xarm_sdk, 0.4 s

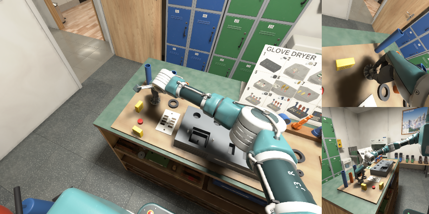R 572 257 58, 0 0 -100, 78 63 0, 1, tips 14 35 124, 16 60 125, 6 44 71, -10 40 62, -21 40 56. Base. Camera 124 30 620, 56 25 -79, 40 -92 0
arm.set_servo_cartesian([572.4, 257.3, 57.6, -179.9, 0.2, 128.8])
arm.set_gripper_position(13)
arm.move_thumb(14.4, 35.4, 123.7)
arm.move_index(15.8, 60.0, 124.9)
arm.move_middle(6.4, 43.8, 70.8)
arm.move_ring(-9.7, 40.3, 62.2)
arm.move_little(-20.8, 39.7, 56.1)
base.move(0.0, 0.0, 0.0)

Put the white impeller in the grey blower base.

arm.set_servo_cartesian([539.7, 197.2, 113.3, -179.9, 0.3, 130.1])
arm.set_gripper_position(0)
arm.move_thumb(17.0, 50.7, 118.3)
arm.move_index(18.2, 45.4, 119.5)
arm.move_middle(6.5, 43.9, 66.4)
arm.move_ring(-9.7, 40.7, 58.0)
arm.move_little(-20.9, 40.1, 53.1)
base.move(-0.1, -0.1, 0.0)
